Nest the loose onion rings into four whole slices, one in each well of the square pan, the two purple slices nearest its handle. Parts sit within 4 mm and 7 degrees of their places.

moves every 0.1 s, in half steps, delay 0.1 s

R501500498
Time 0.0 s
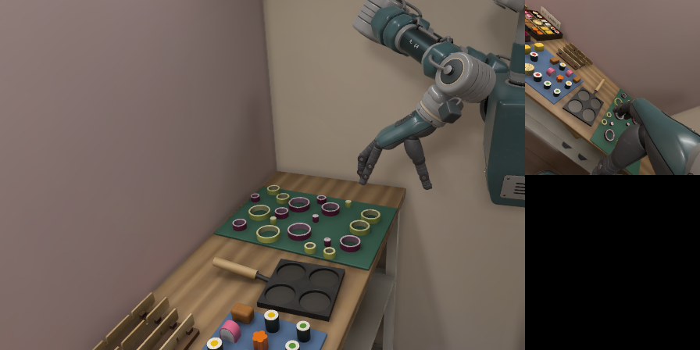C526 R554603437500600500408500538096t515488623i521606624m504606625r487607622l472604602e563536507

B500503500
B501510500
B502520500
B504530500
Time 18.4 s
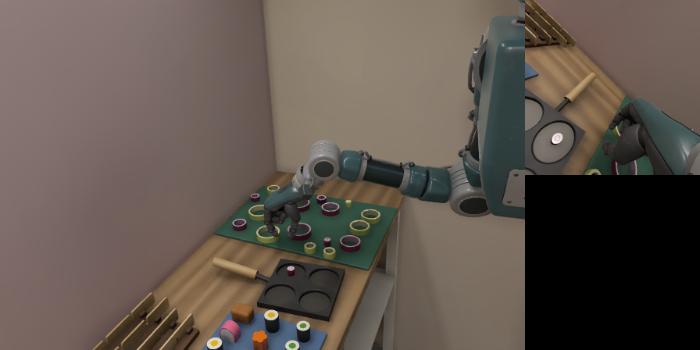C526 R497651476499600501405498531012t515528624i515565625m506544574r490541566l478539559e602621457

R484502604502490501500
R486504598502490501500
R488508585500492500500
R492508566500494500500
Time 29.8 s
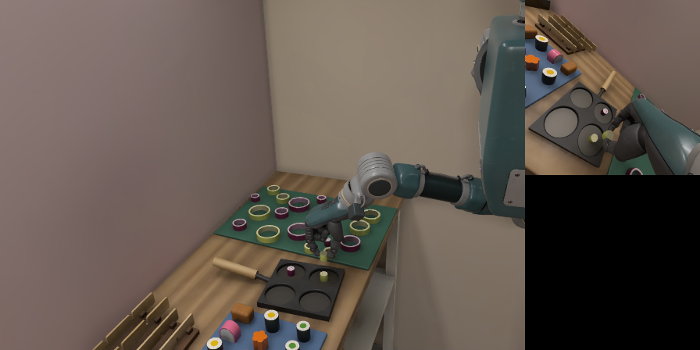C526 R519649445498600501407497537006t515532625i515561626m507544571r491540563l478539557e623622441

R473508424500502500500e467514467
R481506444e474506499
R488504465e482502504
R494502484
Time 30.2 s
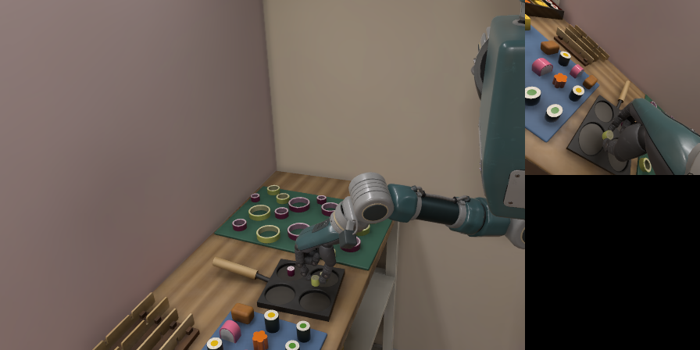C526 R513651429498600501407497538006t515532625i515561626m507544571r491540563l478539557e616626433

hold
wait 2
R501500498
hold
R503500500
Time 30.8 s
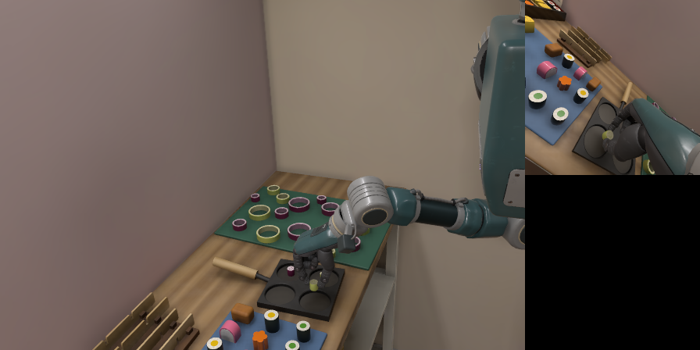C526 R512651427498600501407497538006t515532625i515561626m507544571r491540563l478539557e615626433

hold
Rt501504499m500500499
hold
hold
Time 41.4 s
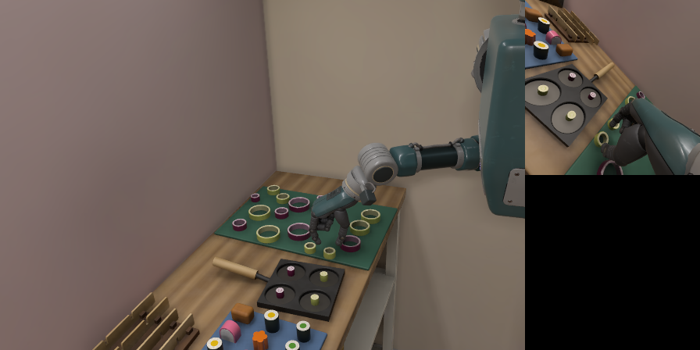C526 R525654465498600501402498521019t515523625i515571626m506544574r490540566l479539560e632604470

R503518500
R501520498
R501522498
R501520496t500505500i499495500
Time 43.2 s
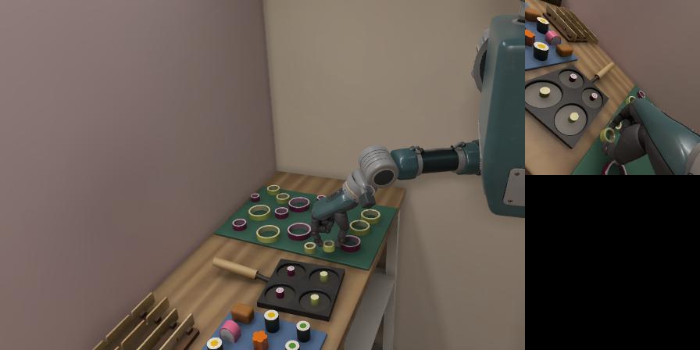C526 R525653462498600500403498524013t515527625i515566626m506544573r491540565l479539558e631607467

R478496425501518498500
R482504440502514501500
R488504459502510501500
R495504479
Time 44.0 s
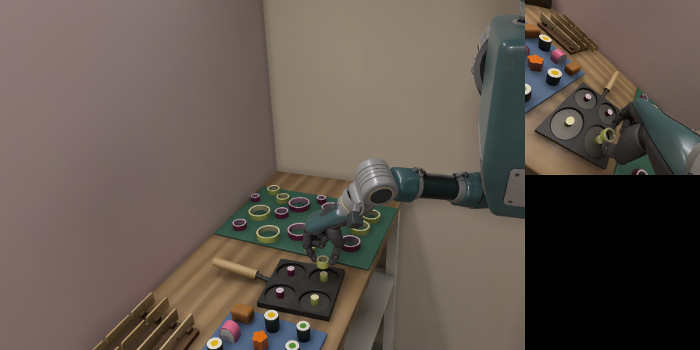C526 R519651445498600502407498538013t515527625i515566626m506544573r491540565l479539558e623619450

R501516498
R502530497
R502530497
R501522498
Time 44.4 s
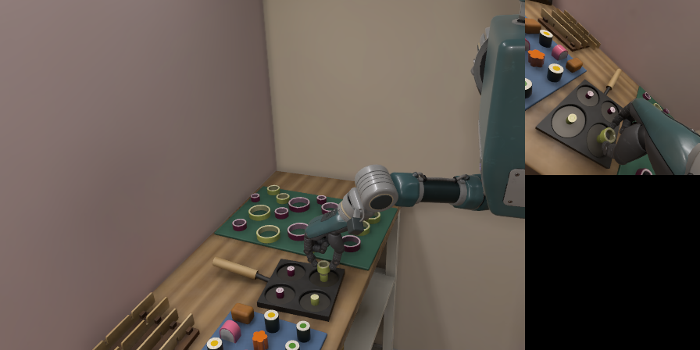C526 R519655445498600502407498537013t515527625i515566626m506544573r491540565l479539558e624619450

R501524498
R500524497i500498500m500500499r500500499
R500518497t500501500i500499500r500500499
R500510497t500499500i500501500m500500501r500500501
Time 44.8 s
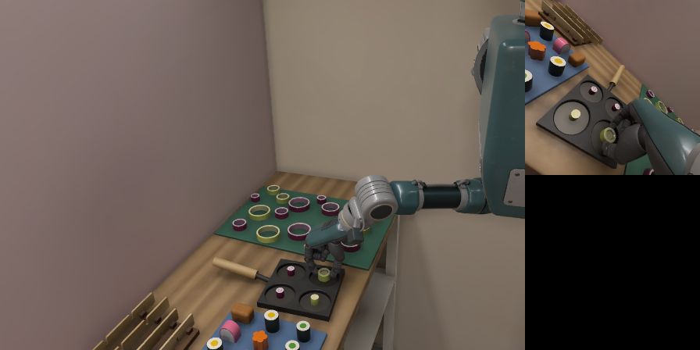C526 R519660445498600502407498537013t515527625i515566626m506544572r491540564l479539558e625619448

R501504498t500498500i500501500m500500501r500500501
Rt500498500i500502500
Rt500497500i500503500
Rt500497500i500504500
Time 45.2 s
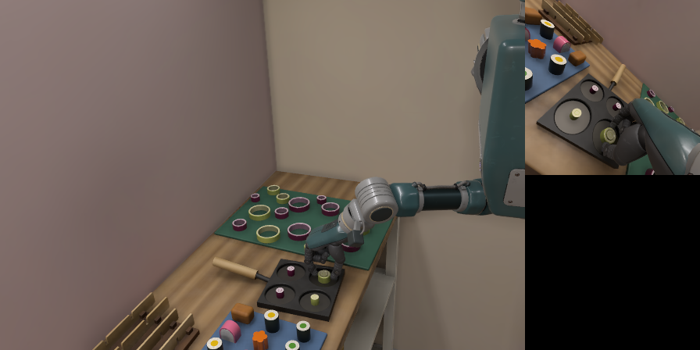C526 R519661445498600502407498537016t514525625i515568626m506544573r491540565l479539558e625619448

Rt500499500l500500501
R500498497i500501499m500500501r500500501
R500490497
R501480498l500500501
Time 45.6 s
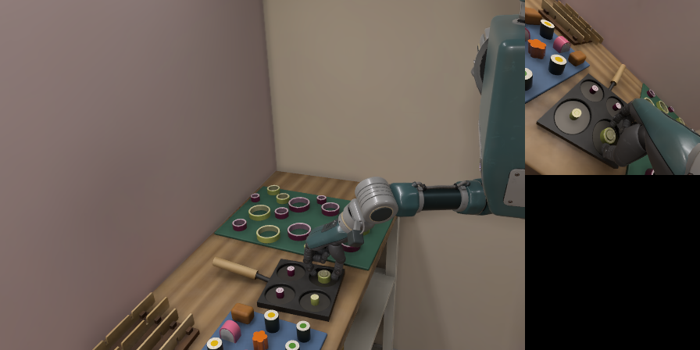C526 R519661445498600502407498537019t514523625i515570626m506544574r491540565l479539559e625619448

R500472503
R497468510t501499500i500501500
R495470528
R491476547
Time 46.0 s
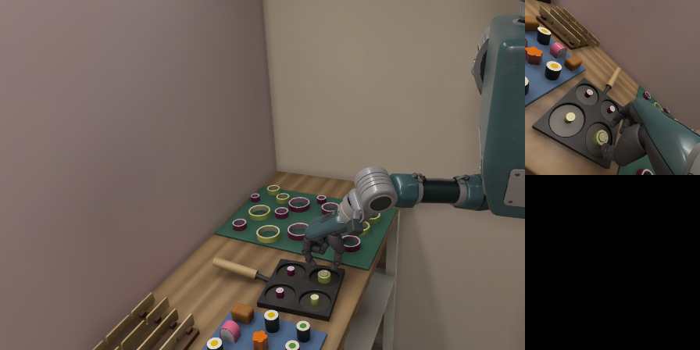C526 R519655447498600502407498538019t515523625i515570625m506544574r491540566l479539559e624619450

R487486567
R484494580
R486500578
R489504566
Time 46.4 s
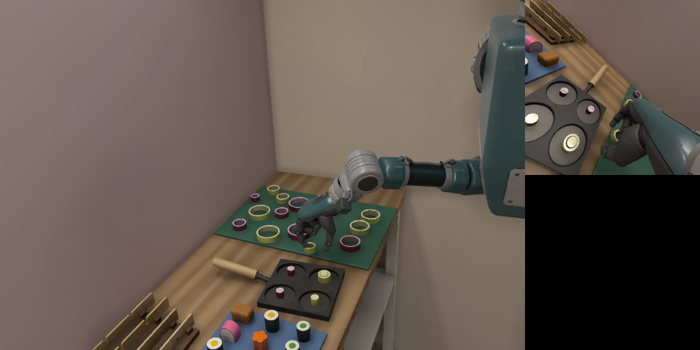C526 R516653462498600502407498538020t515522625i515571625m506544574r491540566l478539560e622616459

R492506546e497482532
R495506528e499488522
R498502513
hold
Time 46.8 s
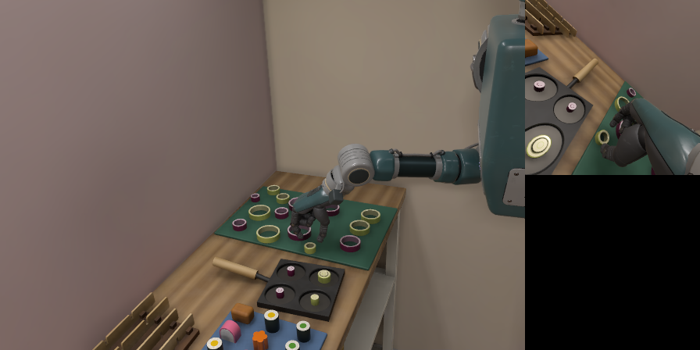C526 R515654472498600502407498538020t515522625i515571625m506544574r491540566l478539560e621612466

hold
hold
hold
R501516498
R501530498
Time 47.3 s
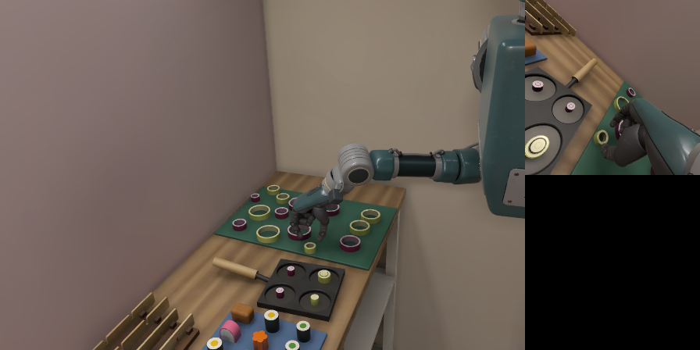C526 R514654472498600502407498538020t515522625i515571625m506544574r491540566l478539560e621612466

R500530497
R500520497t500504500i500498500
R501512498t500506500i500496500
R501508498t500506500i500496500
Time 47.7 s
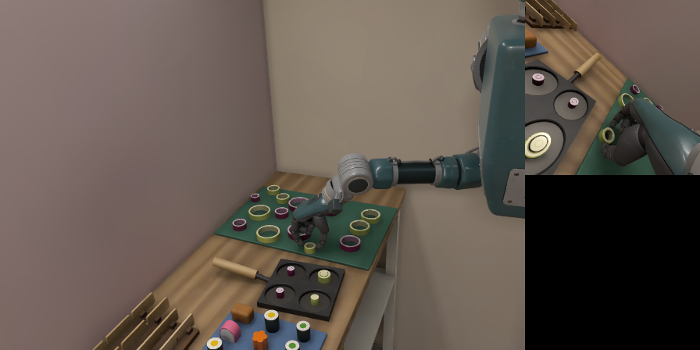C526 R514660472498600502407498538018t515524625i515570625m506544574r491540566l478539560e621613464

Rt500506500i500495500
Rt500501500i500499500
Rt500501499m500500499l500500499
Ri500499499r499500499
Rt500503499i500497499m500500498
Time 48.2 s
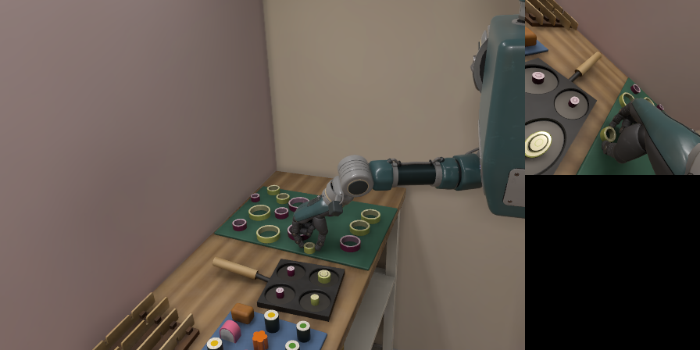C526 R514661472498600502407498538013t515528625i515568626m506544574r491540566l478539559e621613464

R502492497r500501498
R501482496l501500499
R500470493
R499462487
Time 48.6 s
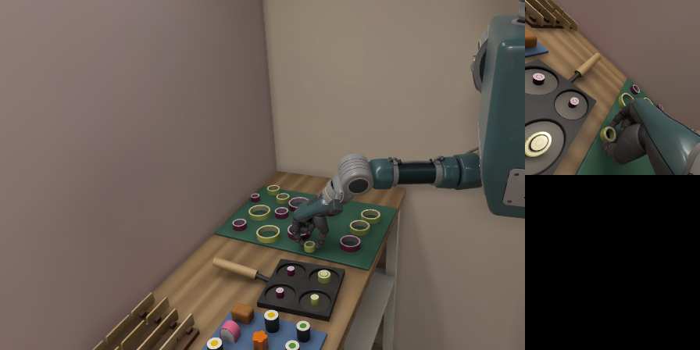C526 R514659472498600502407498538013t515528624i515568625m506544572r490541564l478539558e621613464

R499458470
R499458450
R499470430
R499484416
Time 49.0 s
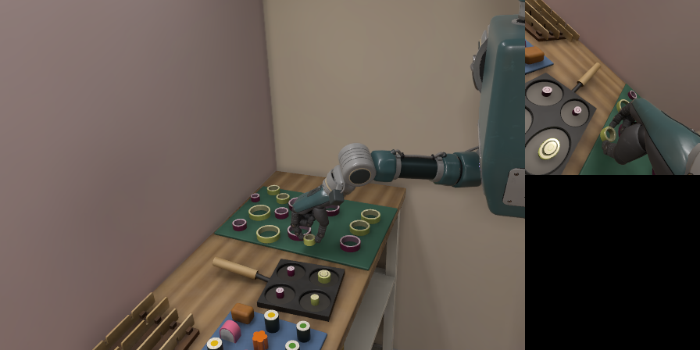C526 R514651466498600502407498538013t515528624i515568625m506544572r490541564l479539558e620614463

R498492410
R498498410
R498504410
R499508413498500499500
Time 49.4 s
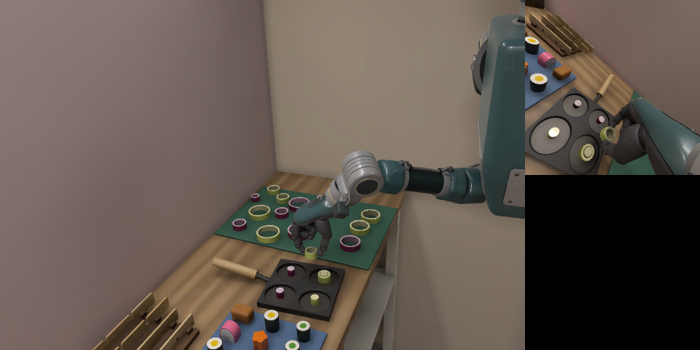C526 R514648448498600502407497538013t515528624i515568625m506544572r490541564l479539558e617620453

R497508422
R499510433
R501510451
R499508467
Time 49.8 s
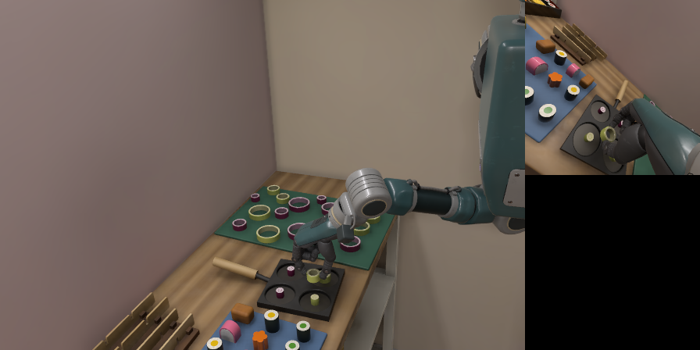C526 R513650431499600501407498538013t515528624i515568625m506544572r490541564l479539558e614624442

R499504484
hold
R501500498
hold
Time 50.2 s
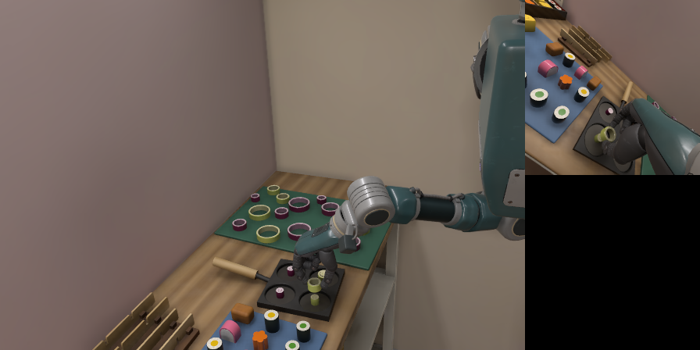C526 R513651427499600501407498538013t515528624i515567625m506544572r490541564l479539558e614625439

R500502497
R498516499
R498528499
R501528498
R501524498
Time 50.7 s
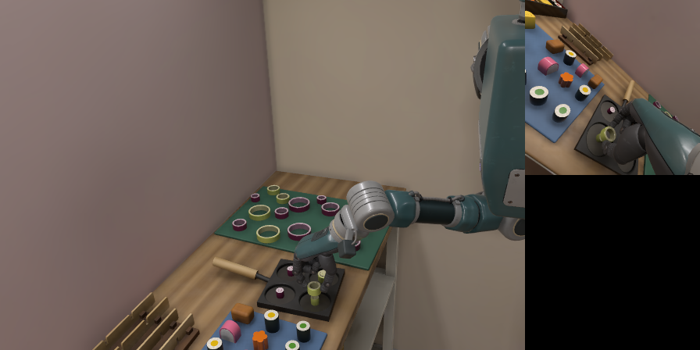C526 R513654427498600501407498538013t515528624i515568625m506544572r490541564l479539558e615625439

R501524498
R501524498t500502500i500498500e507498507
R501518498t500501500i500499500
R498510499t500499500i500501500
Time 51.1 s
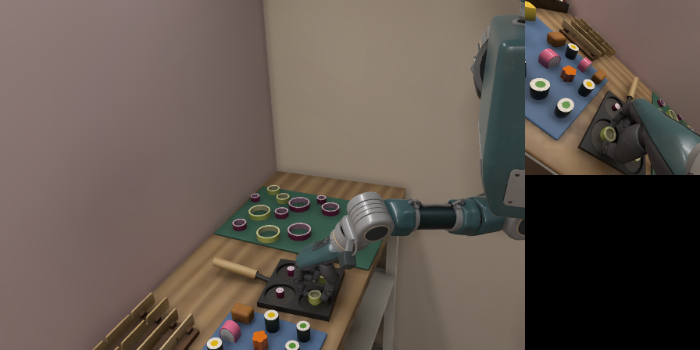C526 R513660427499600501407498537013t515528624i515568625m506544572r490541564l479539558e616624439

hold
Rt500498500i500502500
hold
hold
R501490498t500498500m500500501r500500501l500500501
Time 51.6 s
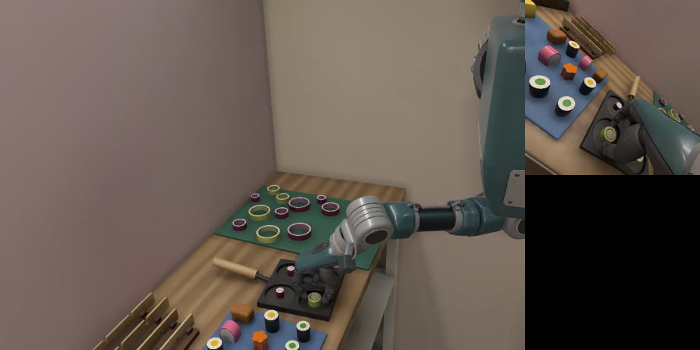C526 R513661427499600501407498538016t515526624i515569625m506544572r490541564l479539558e616624439

R501480498t500498500r500500502
R502470504m500500502
R503468512t500498500i500501500l500500501
R506472533
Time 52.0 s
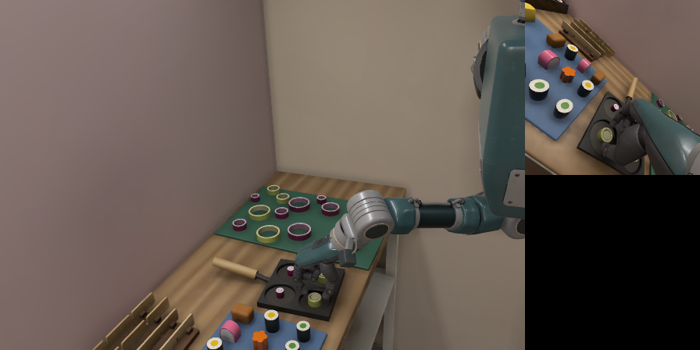C526 R513658427498600501407498537017t515524624i515570625m506544573r491541565l479539559e616624440

R509478556
R513484581
R516488598r500499500e528466574
R517492606
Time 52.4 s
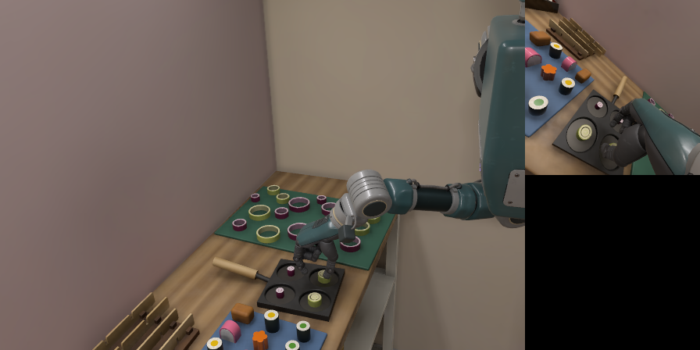C526 R515653439498600501407498538019t515523624i515571625m506544574r490541566l479539559e618622448

R516492608502500501500
R516494605
R516494605
R517496606500500500500
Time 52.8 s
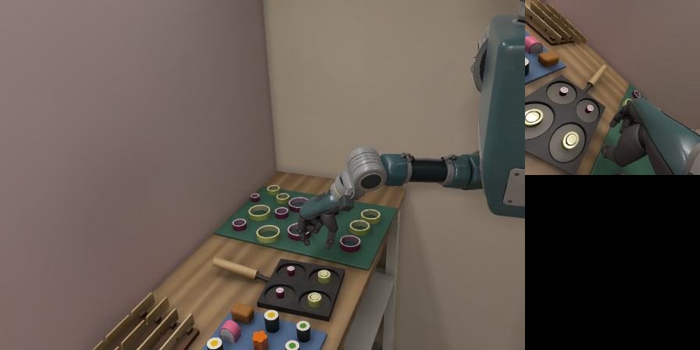C526 R518651463498600501407498537019t515523624i515571625m506544574r491540566l479539559e624612463

R516498608
R516498605
R516500605
R516502605
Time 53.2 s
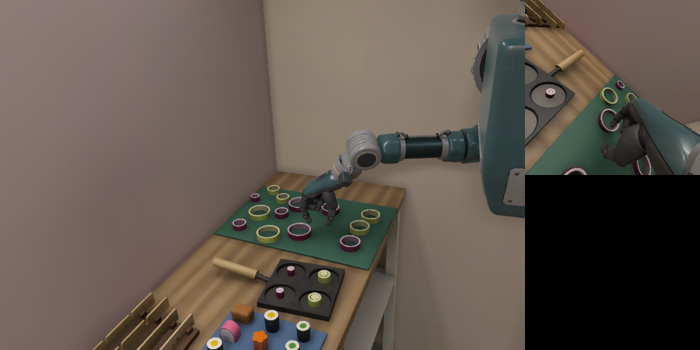C526 R522651487498600501407498538019t515523624i515571625m506544574r491540566l479539559e628602475

R517504606
R517504606
R517504603
R515504592
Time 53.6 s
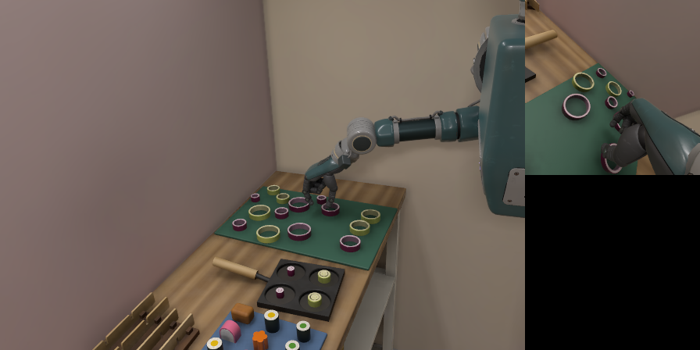C526 R525652511498600501407498538019t515523624i515571625m506544574r491540566l479539559e629592484

R511506577
R509504553
R507502532
R505502513
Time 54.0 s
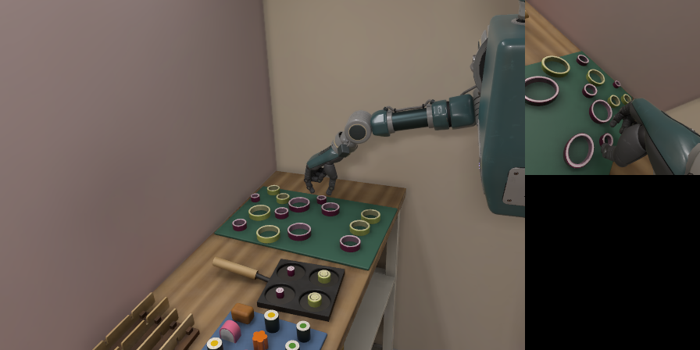C526 R528654529498600501407498538019t515523624i515571625m506544574r491540566l479539559e626587489

R503500502
hold
hold
R501504498
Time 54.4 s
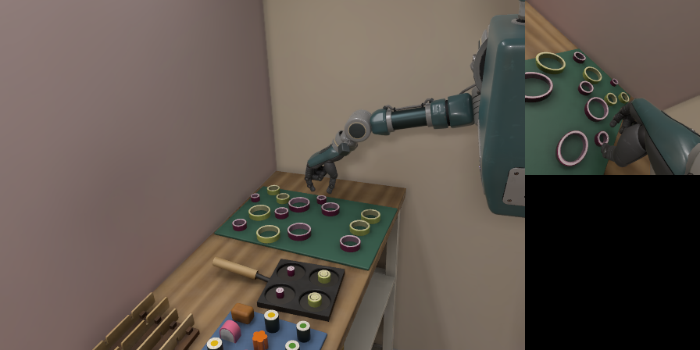C526 R529654531498600502408498538019t515523624i515571625m506544574r491540566l479539559e626586490

R503512500
R501518498
R501520498
R501520498
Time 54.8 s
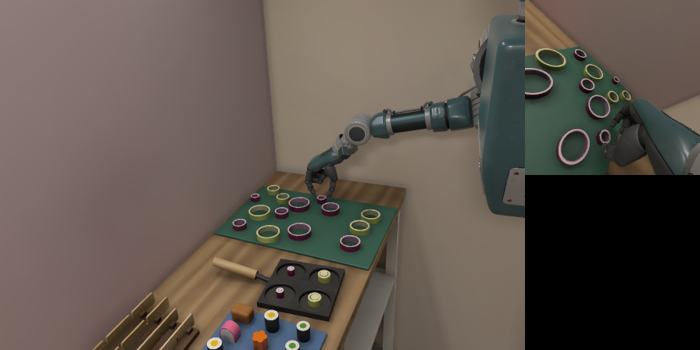C526 R529657531498600501407498538019t515523624i515571625m506544574r491540566l479539559e625588489

R501516496500498500500t500503500i500498500
R501512496t500505500i500495500
R501508498t500505500
Rt500505500i500495500
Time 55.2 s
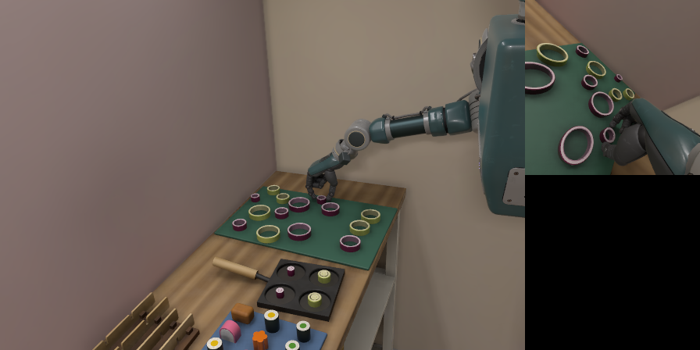C526 R529661531498600501407498537015t515526624i515568625m506544574r491540566l479539559e624590488

Rt500501500i500499500
Ri500499499m500500499l500500499
Rr500501499
Rt500502499i500497499m500500498
R501490496
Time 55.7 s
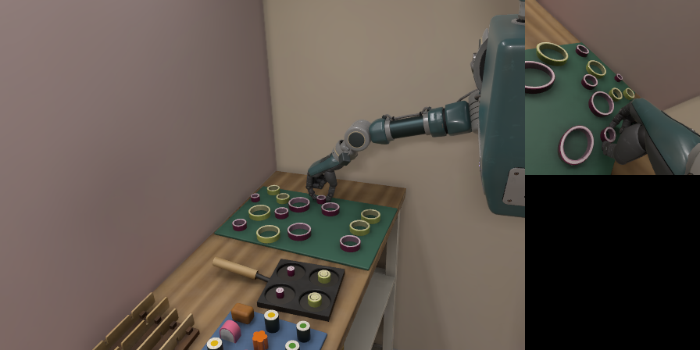C526 R529661531498600501407498537014t515527625i515567625m507544574r491540565l479539559e624590488

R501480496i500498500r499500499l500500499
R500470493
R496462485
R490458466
